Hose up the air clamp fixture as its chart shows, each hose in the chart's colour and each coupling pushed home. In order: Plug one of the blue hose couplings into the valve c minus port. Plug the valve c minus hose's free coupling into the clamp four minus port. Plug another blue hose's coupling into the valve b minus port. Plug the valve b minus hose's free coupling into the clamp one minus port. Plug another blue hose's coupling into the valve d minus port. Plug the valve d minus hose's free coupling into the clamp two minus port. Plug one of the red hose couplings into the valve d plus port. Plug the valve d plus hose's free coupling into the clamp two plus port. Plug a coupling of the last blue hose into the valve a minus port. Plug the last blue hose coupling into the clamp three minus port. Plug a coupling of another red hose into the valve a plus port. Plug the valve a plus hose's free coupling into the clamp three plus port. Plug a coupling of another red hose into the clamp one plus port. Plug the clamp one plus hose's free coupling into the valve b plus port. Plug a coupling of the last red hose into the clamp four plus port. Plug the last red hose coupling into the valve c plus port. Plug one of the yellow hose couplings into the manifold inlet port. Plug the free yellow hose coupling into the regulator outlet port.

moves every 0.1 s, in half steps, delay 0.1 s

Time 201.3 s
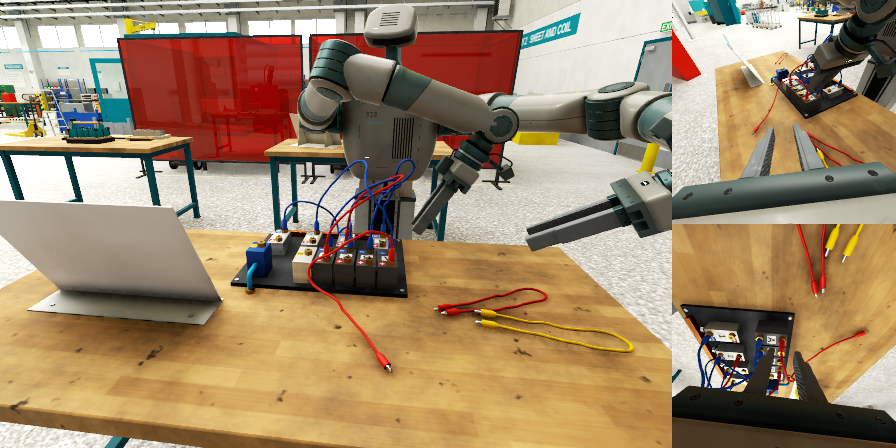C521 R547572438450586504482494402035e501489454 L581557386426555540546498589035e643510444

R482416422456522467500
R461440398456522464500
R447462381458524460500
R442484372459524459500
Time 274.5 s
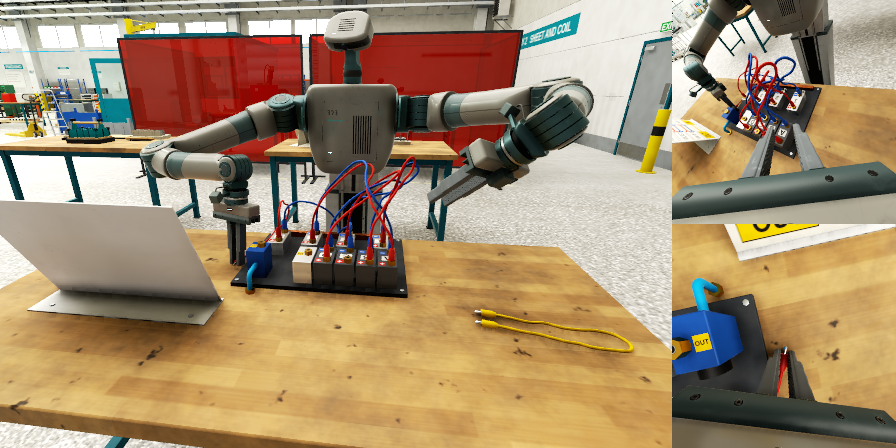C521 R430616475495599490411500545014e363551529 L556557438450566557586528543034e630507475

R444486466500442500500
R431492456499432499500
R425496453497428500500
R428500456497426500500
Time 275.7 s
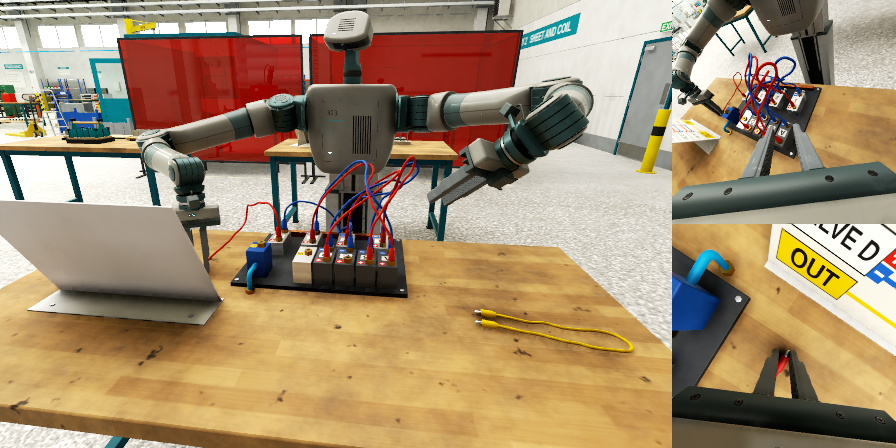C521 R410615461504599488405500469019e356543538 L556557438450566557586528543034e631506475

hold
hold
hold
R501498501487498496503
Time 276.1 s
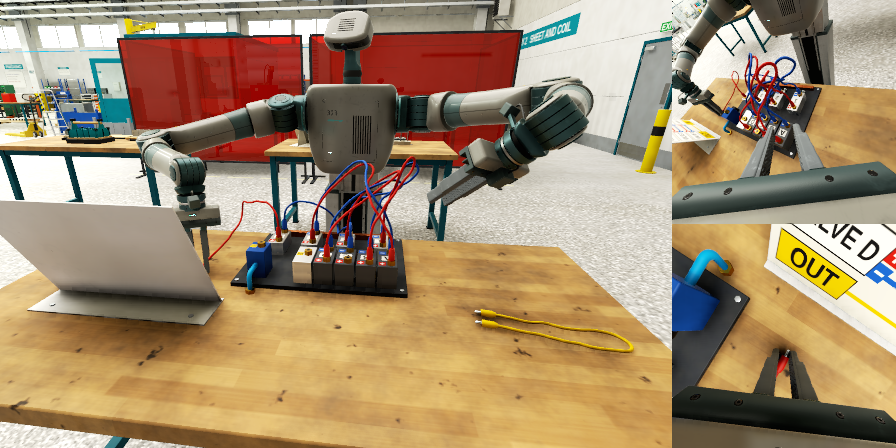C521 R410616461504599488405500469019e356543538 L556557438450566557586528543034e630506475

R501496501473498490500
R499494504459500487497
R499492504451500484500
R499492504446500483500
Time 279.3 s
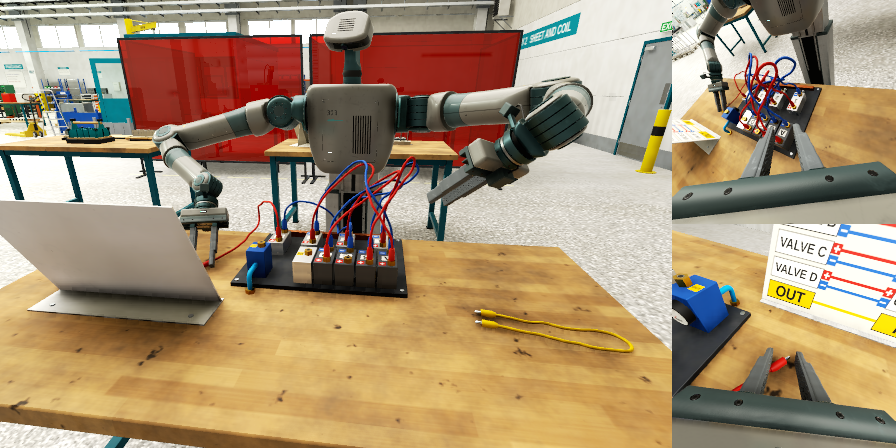C521 R409614466512565425401500484041e349545580 L556557438450566557586528543034e630507475

hold
hold
hold
R501498504
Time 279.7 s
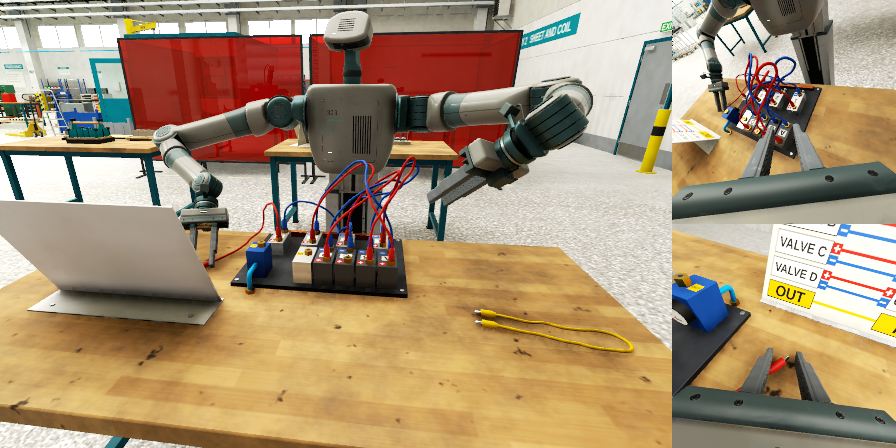C521 R409614466512565425401500484041e349545580 L556557438450566557586528543034e630507475

R501498507500502500500
R500498511501506501500
R498498516504508501500
R498498518504510501500e503512503
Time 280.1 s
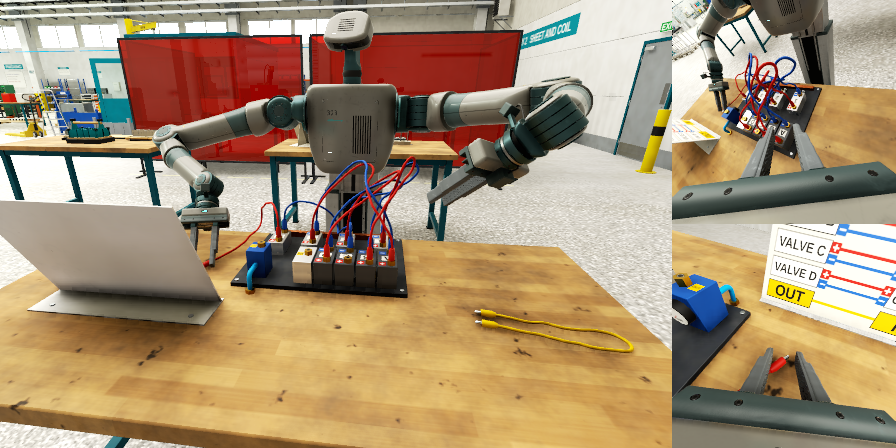C521 R408614467511565425401500486041e349545580 L556557438450566557586528543034e630507475

R498496518504510501500e503514506
R500498514503506500500
R500498508
hold
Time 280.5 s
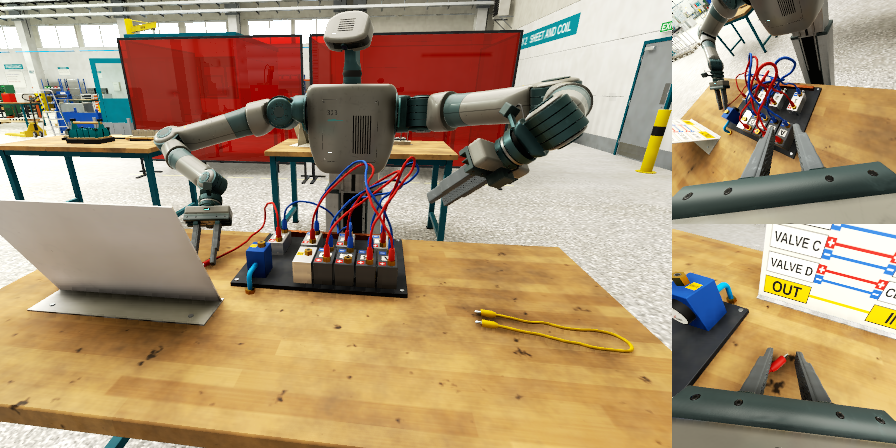C521 R408614470507567426400500491041e349546581 L556557438450566557586528543034e630507475

hold
R500480503
R500458503
R500426503
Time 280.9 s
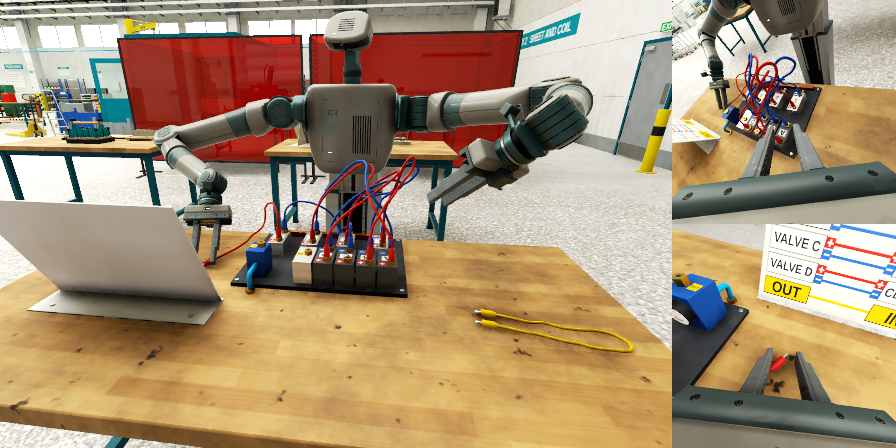C521 R408612470507567426400500491041e349546581 L556557438450566557586528543034e630507475

R500404503
R497388503
R490380504
R479374504
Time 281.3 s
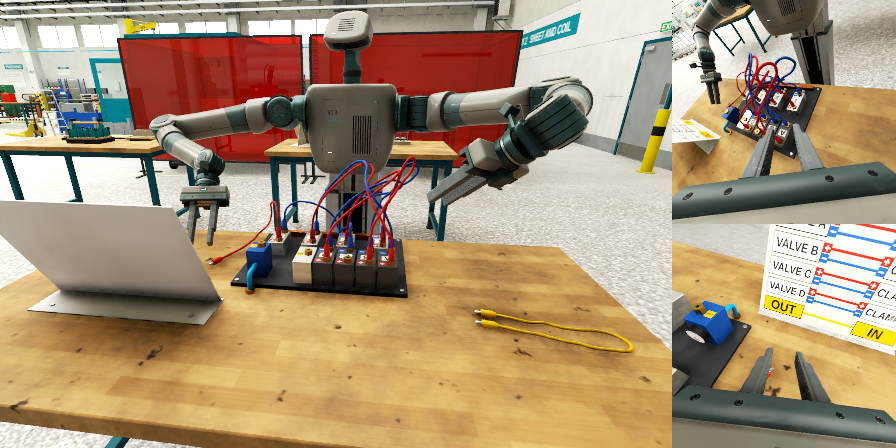C521 R408596470507567426400500491041e347536581 L556557438450566557586528543034e630507475

R467372507
R459370507
R458370508
R456372507
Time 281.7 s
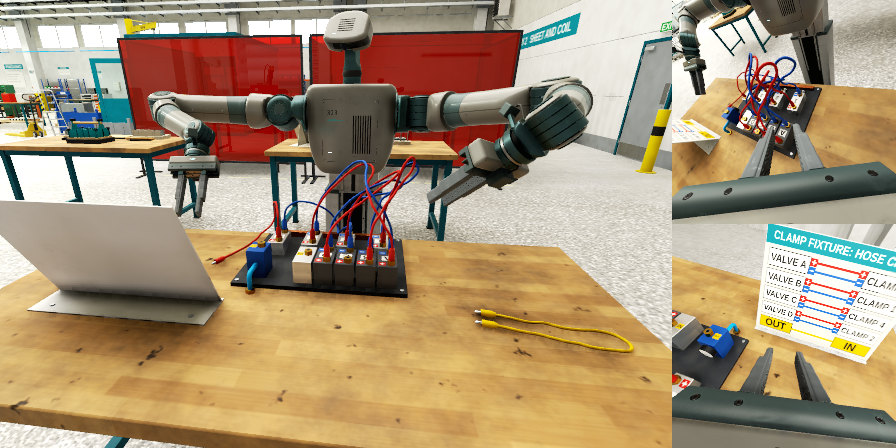C521 R402575471507567426400500491041e346515585 L556557438450566557586528543034e630507475

R459380507
R465398507
R474422505
R483452503
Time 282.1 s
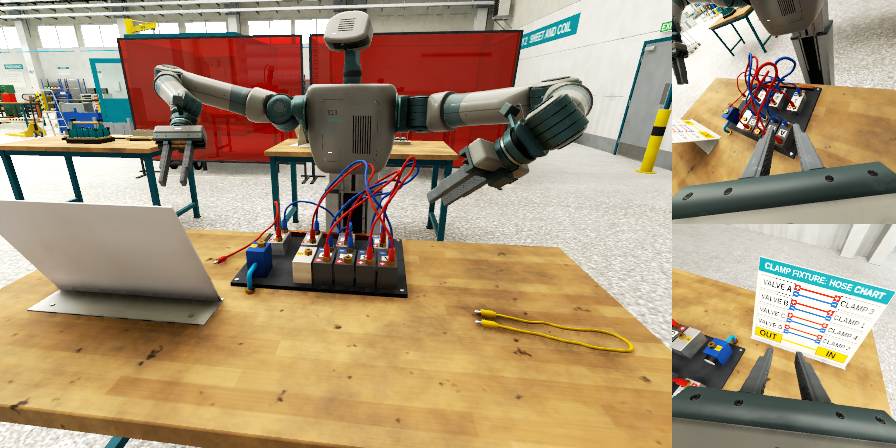C521 R395555472507567426400500491041e350493594 L556557438450566557586528543034e630507475

R493476501
hold
hold
hold
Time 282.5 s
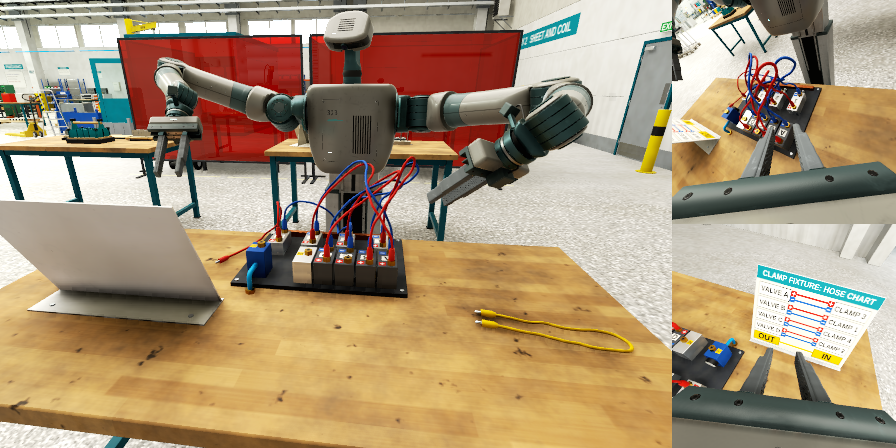C521 R393551471507567426400500491041e352488596 L556557438450566557586528543034e630507475

hold
hold
hold
hold
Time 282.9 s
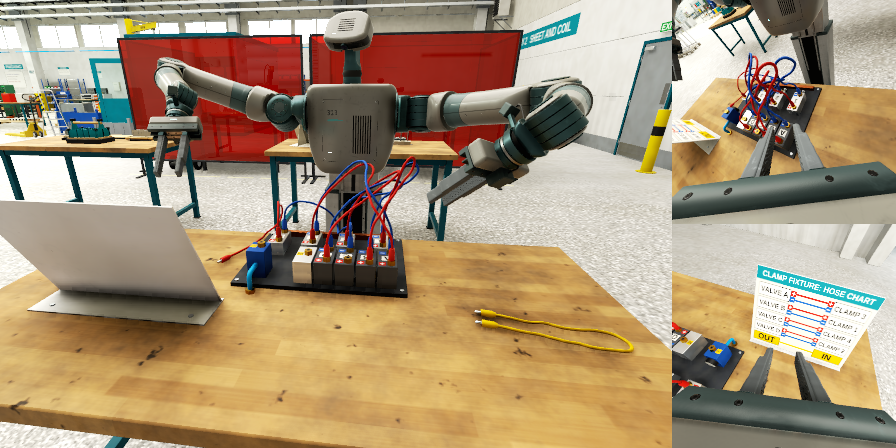C521 R393551471507567426400500491041e352488596 L556557438450566557586528543034e630507475

hold
hold
hold
hold
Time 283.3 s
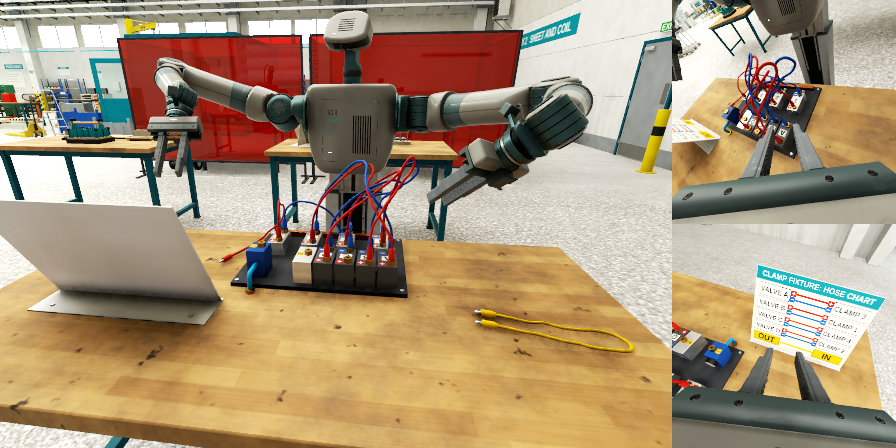C521 R393551471507567426400500491041e352488596 L556557438450566557586528543034e630507475

hold
hold
hold
hold
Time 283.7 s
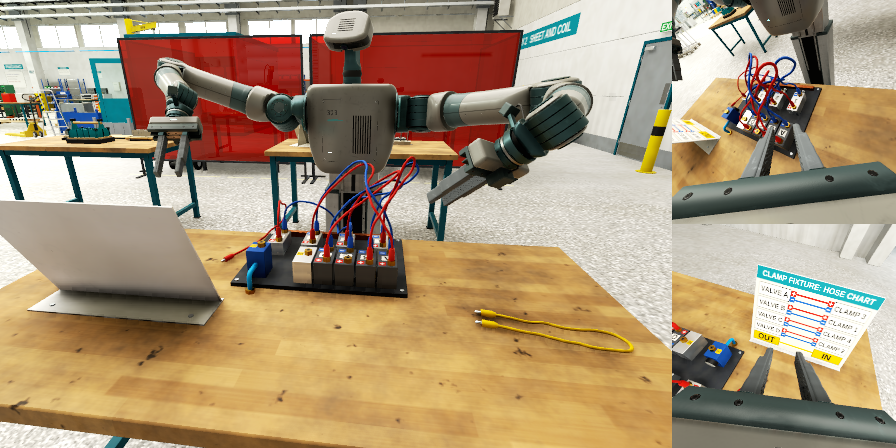C521 R393551471507567426400500491041e352488596 L556557438450566557586528543034e630507475

hold
hold
hold
hold
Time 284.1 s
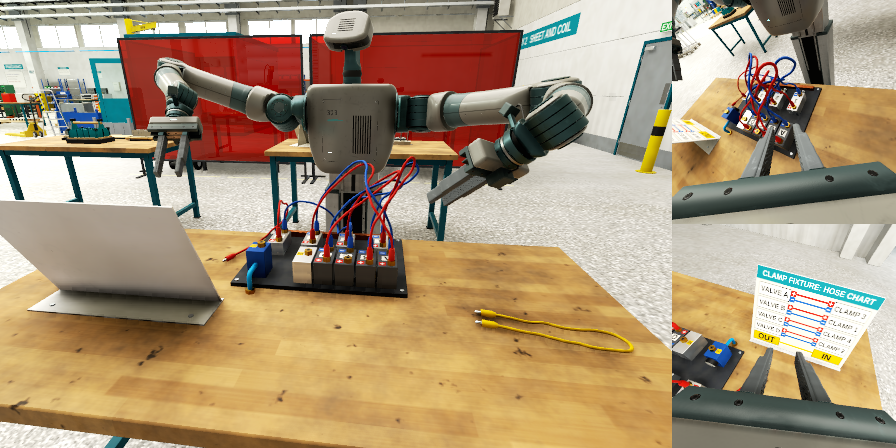C521 R393551471507567426400500491041e352488596 L556557438450566557586528543034e630507475

hold
hold
B501498500
B506490500
B513477500
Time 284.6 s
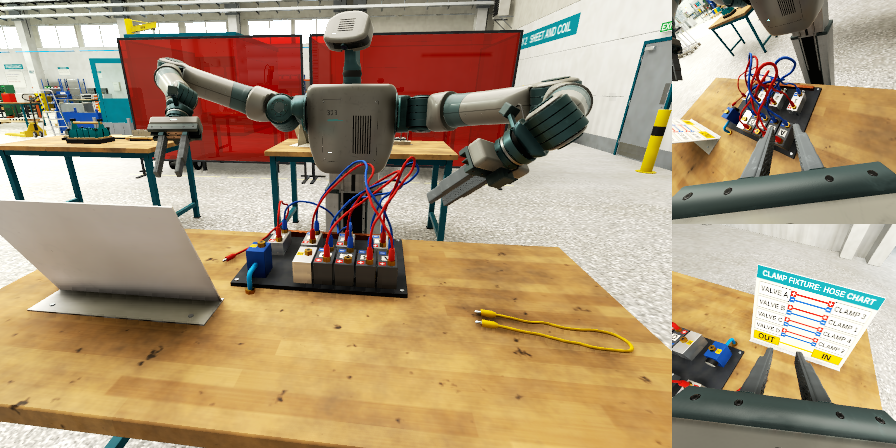C521 R393551471507567426400500491041e352488596 L556557438450566557586528543034e630507475

B520464499
B525457499
B526456499
B522462499
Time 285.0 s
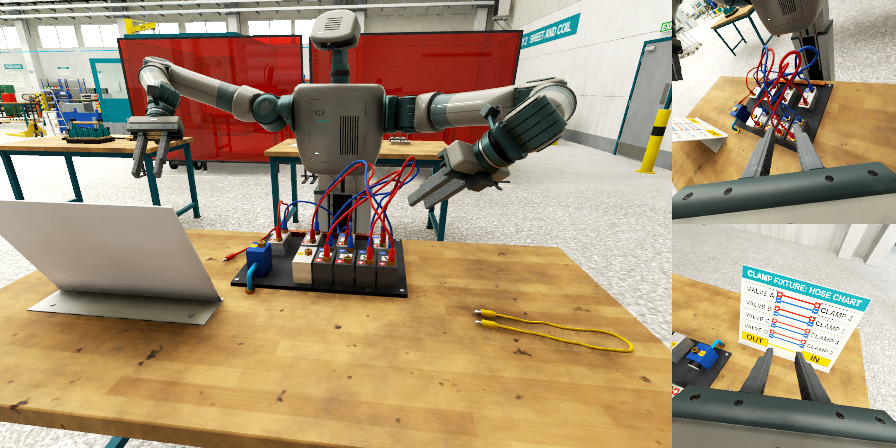C521 R379551465507567426400500491041e337488590 L541557432450566557586528543034e615507468

B515473500
B507487500
hold
hold
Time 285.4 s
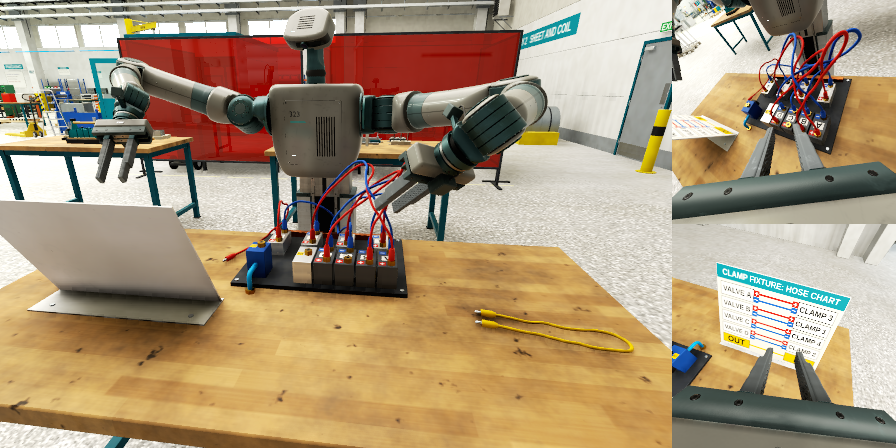C521 R364552460507567426400501491041e324487585 L527557426451566557586527543034e603506463

hold
hold
hold
hold
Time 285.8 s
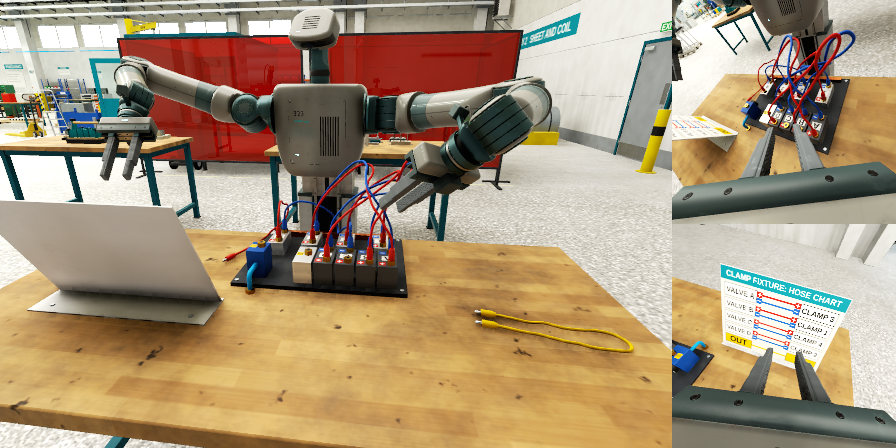C521 R366551460507567426400500491041e325488585 L529557427450566557586528543034e603507463

hold
hold
hold
hold
